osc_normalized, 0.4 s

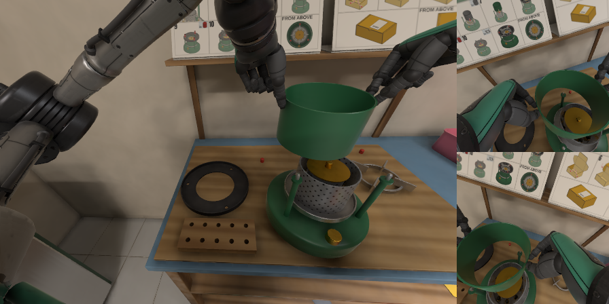R 531 -145 350, -7 40 -91, 98 19 1, 0, tips 15 37 124, 16 57 126, 6 44 74, -10 40 66, -20 35 60. L 488 27 349, 12 -38 -92, -96 -29 0, 0, tips 15 -37 125, 16 -57 126, 6 -43 74, -10 -40 66, -19 -34 61. Base. Head 17 29. Camera 155 27 464, 75 26 -60, 29 -96 -5

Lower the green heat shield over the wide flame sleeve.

[-0.092, -0.229, -0.218, 0.000, 0.000, 0.000, 1.00, 0.000, 0.000, 0.000, 0.000, 0.000, 0.000, 0.000, 0.000, 0.000, 0.000, 0.000, 0.000, 0.000, 0.000, 0.000, -0.090, -0.229, -0.220, 0.000, 0.000, 0.000, 1.00, 0.000, 0.000, 0.000, 0.000, 0.000, 0.000, 0.000, 0.000, 0.000, 0.000, 0.000, 0.000, 0.000, 0.000, 0.000, 0.000, 0.000, 0.000, 0.000, 0.000]
